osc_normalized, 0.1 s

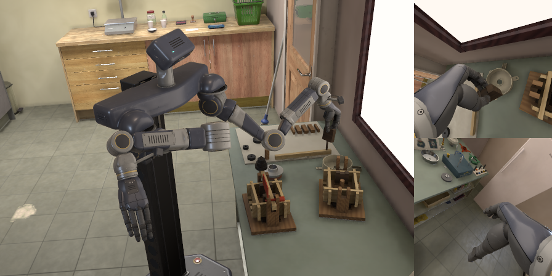R 322 -439 1151, 0 0 -100, 85 -53 0, 96, tips 15 -12 123, 21 106 124, 4 106 125, -13 107 122, -28 104 102. L 451 594 1027, -2 -17 -98, -27 -95 17, 14, tips 15 -31 124, 23 -60 126, 6 -60 125, -10 -43 56, -22 -41 51. Base. Camera 1069 -1013 1908, -57 67 -48, 79 62 -7

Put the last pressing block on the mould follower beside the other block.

[0.000, 0.000, 0.000, 0.000, 0.000, 0.000, -1.00, 0.000, 0.000, 0.000, 0.000, 0.000, 0.000, 0.000, 0.000, 0.000, 0.000, 0.000, 0.000, 0.000, 0.000, 0.000, 0.091, -0.115, 0.010, 0.017, 0.014, 0.087, 0.99, 0.000, 0.000, 0.000, 0.000, 0.000, 0.000, 0.000, 0.000, 0.000, 0.000, 0.000, 0.000, 0.000, 0.000, 0.000, 0.000, 0.000, 0.000]
